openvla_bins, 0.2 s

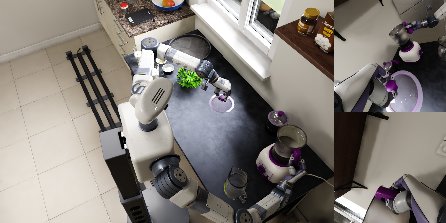R 625 213 1375, -6 -97 24, 99 -8 -7, 0, tips 15 40 122, 21 54 124, 5 45 120, -12 47 118, -27 48 107. L 310 -74 1557, 13 60 78, -96 -12 26, 12, tips 16 -26 123, 24 -58 128, 3 -49 124, -12 -47 122, -28 -49 109. Base. Camera 2359, -5 -59 -80

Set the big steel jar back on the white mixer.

128 130 131 128 128 128 0 128 128 128 128 128 128 128 128 128 128 128 128 128 128 128 128 128 128 128 128 128 0 128 128 128 128 128 128 128 128 128 128 128 128 128 128 128 128 128 128
